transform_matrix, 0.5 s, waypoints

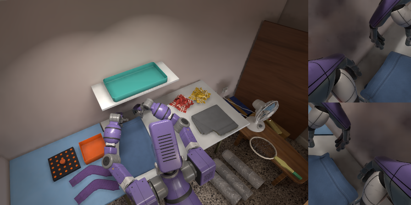R 728 -74 92, 2 1 -100, 92 39 2, 57, tips 15 11 125, 21 82 125, 4 83 125, -12 83 121. L 730 73 93, 2 -1 -100, -92 40 -3, 57, tips 15 -11 124, 21 -83 125, 4 -82 125, -12 -83 122. Base. Camera -222 251 1329, 60 -30 -74, -48 -88 -3
right matrix: -0.389 0.921 0.019 0.728 0.921 0.389 0.011 -0.074 0.003 0.022 -1.000 0.092; gripper: 0.057; thumb: 0.015 0.011 0.125; index: 0.021 0.082 0.125; middle: 0.004 0.083 0.125; ring: -0.012 0.083 0.121
left matrix: -0.396 -0.918 0.022 0.730 -0.918 0.396 -0.013 0.073 0.003 -0.025 -1.000 0.093; gripper: 0.057; thumb: 0.015 -0.011 0.124; index: 0.021 -0.083 0.125; middle: 0.004 -0.082 0.125; ring: -0.012 -0.083 0.122
base: 0.000 0.000 0.000

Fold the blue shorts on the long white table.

right matrix: -0.366 0.930 -0.032 0.758 0.931 0.366 -0.011 -0.069 0.001 -0.034 -0.999 0.052; index: 0.021 0.083 0.125
left matrix: -0.386 -0.922 -0.027 0.759 -0.923 0.386 0.012 0.067 0.000 0.030 -1.000 0.052; gripper: 0.056
